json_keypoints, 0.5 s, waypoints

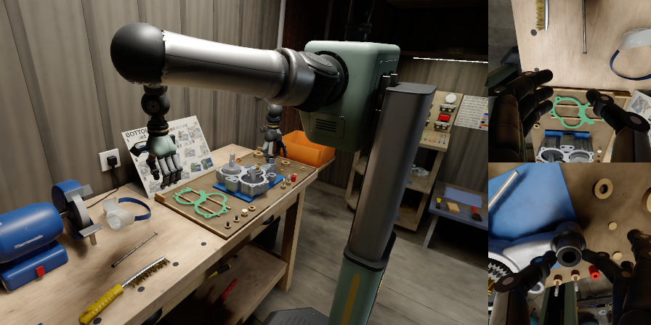R 440 -264 118, -2 -1 -100, -26 -97 1, 29, tips 0 -25 145, 23 78 145, 0 22 146, -23 77 145. L 451 370 232, -1 0 -100, 100 -1 -1, 42, tips 0 31 144, 23 -30 146, 0 -29 146, -23 -29 146. Base. Camera -198 833 632, 54 -74 -40, -80 -60 4
{"right": {"points": [442.4, -263.2, 237.6, 445.9, -240.2, 117.3, 433.4, -287.6, 117.9], "thumb": [0.0, -24.9, 144.5], "index": [23.0, 78.3, 144.7], "middle": [0.0, 21.8, 146.1], "ring": [-23.0, 77.3, 145.4]}, "left": {"points": [451.7, 370.5, 352.0, 482.0, 370.2, 231.8, 420.0, 370.6, 232.2], "thumb": [0.0, 30.8, 144.5], "index": [23.0, -29.6, 146.3], "middle": [0.0, -29.0, 146.3], "ring": [-23.0, -29.3, 146.5]}, "base": [0.0, 0.0, 0.000]}

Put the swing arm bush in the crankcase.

{"right": {"points": [441.0, -262.9, 225.9, 444.3, -247.1, 105.7, 435.6, -280.1, 106.0], "thumb": [0.0, -5.5, 137.6], "index": [23.0, 78.4, 144.6], "middle": [0.0, -6.1, 134.2], "ring": [-23.0, 77.2, 145.5]}, "left": {"points": [452.3, 370.9, 351.9, 482.3, 370.6, 231.6, 420.2, 370.7, 232.1], "thumb": [0.0, 31.5, 144.4], "index": [23.0, -29.4, 146.2], "middle": [0.0, -28.7, 146.2], "ring": [-23.0, -29.1, 146.5]}, "base": [-0.2, 0.4, 0.000]}
